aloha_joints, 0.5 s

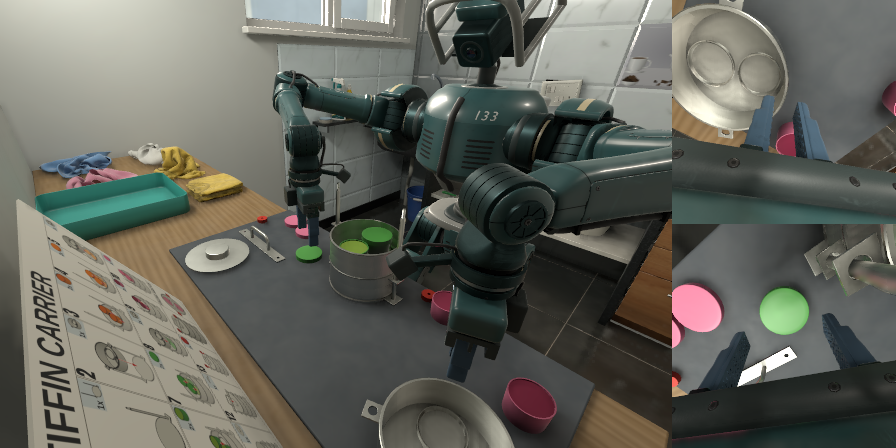R joints 107 38 -111 106 -79 77 -96, 438 -150 75, -1 0 -100, 34 94 0, 77. L joints 109 44 -113 84 -75 83 -29, 526 273 109, 0 0 -100, -90 -43 0, 22. Torso joints 345. Base. Camera 815 368 433, -59 -66 -47, -75 66 1
[1.906, 0.775, -1.967, 1.465, -1.313, 1.446, -0.501, 0.20, 1.873, 0.665, -1.940, 1.854, -1.378, 1.339, -1.678, 0.70, 0.345, 0.000, 0.000, 0.000]

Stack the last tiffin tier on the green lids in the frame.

[1.906, 0.775, -1.967, 1.465, -1.313, 1.446, -0.501, 0.20, 1.789, 0.651, -1.977, 1.848, -1.463, 1.266, -1.656, 0.70, 0.346, 0.000, 0.000, 0.000]
